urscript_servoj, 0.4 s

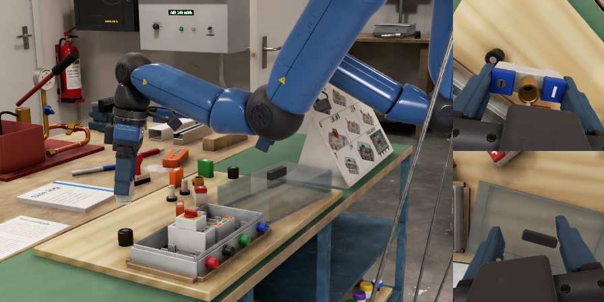R joints -18 -7 126 1 -97 2, 437 -99 163, 36 13 -92, 27 -96 -3, 65. L joints -5 25 80 -7 -101 35, 602 200 123, 9 11 -99, 53 -85 -5, 81. Torso joints 745. Base. Camera -200 1155 498, 49 -83 -25, -86 -51 -1
servoj([-0.3112, -0.1157, 2.2033, 0.0099, -1.6912, 0.0426]) # right
rq_move(78) # right
servoj([-0.0805, 0.4412, 1.3953, -0.1203, -1.7577, 0.6083]) # left
rq_move(34) # left
set_torso([0.745])
set_base([0.000, 0.000, 0.0000])

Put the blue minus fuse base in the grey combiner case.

servoj([-0.3117, -0.1166, 2.2045, 0.0092, -1.6907, 0.0429]) # right
servoj([-0.1143, 0.2844, 1.6479, 0.0048, -1.8813, -0.1188]) # left
rq_move(61) # left
set_base([0.000, 0.000, 0.0003])
